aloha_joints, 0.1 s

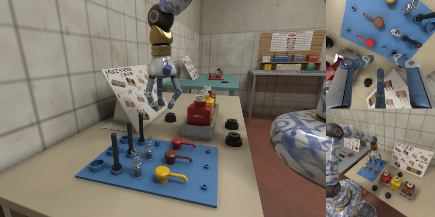R joints -20 34 -25 98 16 51 -12, 542 10 165, 1 -1 -100, 100 1 1, 36, tips 0 -26 146, 23 13 147, -22 13 147. Torso joints 568. Base. Camera 346 524 314, 34 -90 -29, -94 -35 -2
[-0.345, 0.593, -0.429, 1.708, 0.288, 0.898, -0.211, 0.25, 0.000, -0.026, 0.146, 0.023, 0.013, 0.147, -0.022, 0.013, 0.147, 0.568, 0.000, 0.000, 0.000]

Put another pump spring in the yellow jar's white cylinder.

[-0.415, 0.656, -0.398, 1.660, 0.304, 0.878, -0.116, 0.25, 0.000, -0.026, 0.146, 0.022, 0.012, 0.146, -0.023, 0.013, 0.147, 0.568, 0.000, 0.000, 0.000]
